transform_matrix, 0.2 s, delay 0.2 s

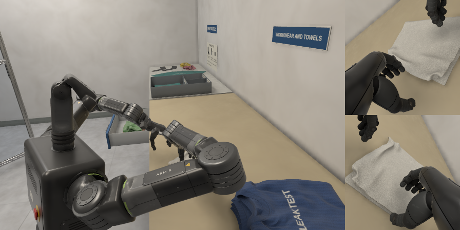R 500 -86 903, 5 2 -100, 94 34 5, 60, tips 15 10 124, 21 84 125, 4 84 125, -13 85 121, -27 87 109. L 500 95 903, 5 -2 -100, -94 35 -5, 60, tips 15 -9 124, 21 -84 125, 4 -84 125, -13 -85 122, -28 -87 109. Base. Camera -61 -716 1458, 57 73 -37, 77 -64 -6
right matrix: -0.340 0.939 0.048 0.500 0.941 0.339 0.020 -0.086 0.003 0.052 -0.999 0.903; gripper: 0.060; thumb: 0.015 0.010 0.124; index: 0.021 0.084 0.125; middle: 0.004 0.084 0.125; ring: -0.013 0.085 0.121; little: -0.027 0.087 0.109
left matrix: -0.347 -0.937 0.048 0.500 -0.938 0.346 -0.018 0.095 0.000 -0.052 -0.999 0.903; gripper: 0.060; thumb: 0.015 -0.009 0.124; index: 0.021 -0.084 0.125; middle: 0.004 -0.084 0.125; ring: -0.013 -0.085 0.122; little: -0.028 -0.087 0.109
base: 0.000 0.000 0.000

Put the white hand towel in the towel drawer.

right matrix: -0.398 0.916 0.046 0.546 0.917 0.397 0.021 -0.097 0.001 0.050 -0.999 0.903
left matrix: -0.288 -0.956 0.049 0.534 -0.957 0.288 -0.017 0.082 0.002 -0.051 -0.999 0.903; index: 0.021 -0.085 0.125; little: -0.027 -0.086 0.109
